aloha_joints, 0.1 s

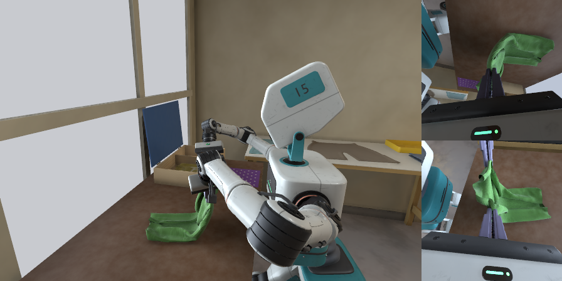R joints 106 57 -82 106 -49 81 -29, 395 -123 194, -8 61 -79, 99 -7 -15, 3. L joints 132 52 -109 120 -46 56 -9, 373 56 194, 7 -61 -79, 94 31 -15, 4. Torso joints 203. Base. Camera 281 815 631, 11 -96 -27, -99 -12 0
[2.311, 0.907, -1.896, 2.089, -0.811, 0.981, -0.160, 0.03, 1.852, 0.998, -1.429, 1.854, -0.849, 1.409, -0.507, 0.03, 0.203, 0.000, 0.000, 0.000]

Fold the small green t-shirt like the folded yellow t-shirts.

[2.314, 0.891, -1.925, 2.045, -0.798, 0.978, -0.048, 0.01, 1.866, 0.977, -1.466, 1.805, -0.845, 1.396, -0.392, 0.01, 0.203, 0.000, 0.000, 0.000]
